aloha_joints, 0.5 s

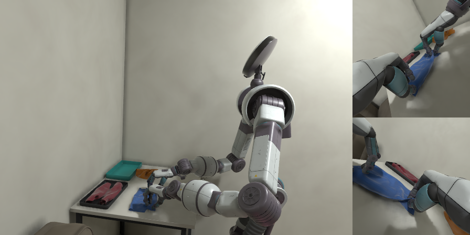R joints 16 19 -38 106 -19 -44 42, 618 0 27, 43 9 -90, 87 21 44, 0, tips 20 49 152, 28 65 155, 6 64 154. L joints 19 53 -45 110 6 -21 42, 570 186 28, 35 -21 -91, -80 44 -41, 16, tips 21 -40 153, 30 -76 155, 6 -76 154. Torso joints 553. Base. Camera 266 1400 704, 16 -98 -14, -98 -17 6
[0.332, 0.927, -0.787, 1.927, 0.111, -0.369, 0.741, 0.14, 0.021, -0.040, 0.153, 0.030, -0.076, 0.155, 0.006, -0.076, 0.154, 0.276, 0.339, -0.672, 1.847, -0.325, -0.767, 0.732, 0.00, 0.020, 0.049, 0.152, 0.028, 0.065, 0.155, 0.006, 0.064, 0.154, 0.553, 0.000, 0.000, 0.000]

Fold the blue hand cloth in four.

[0.333, 0.924, -0.786, 1.923, 0.109, -0.366, 0.740, 0.17, 0.020, -0.035, 0.154, 0.030, -0.076, 0.155, 0.006, -0.076, 0.154, 0.274, 0.335, -0.671, 1.837, -0.331, -0.759, 0.733, 0.00, 0.024, 0.070, 0.144, 0.029, 0.049, 0.148, 0.006, 0.057, 0.151, 0.553, 0.000, 0.000, 0.000]
